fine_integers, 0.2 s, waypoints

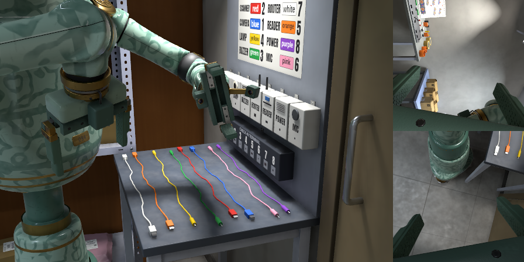R 358 -233 1165, -24 26 -93, 39 91 16, 110. L 523 -49 1216, 47 -88 4, -21 -6 98, 110. Base. Camera 766 -740 1394, -38 88 -30, 92 39 -2
35797,-23267,116471,-5358,-27814,-3132,11000,52259,-4883,121629,15393,2121,5649,11000,0,0,0

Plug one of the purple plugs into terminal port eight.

35778,-23214,116416,-5256,-27856,-3083,11000,54276,-521,117879,13097,8872,2332,11000,0,-41,-12
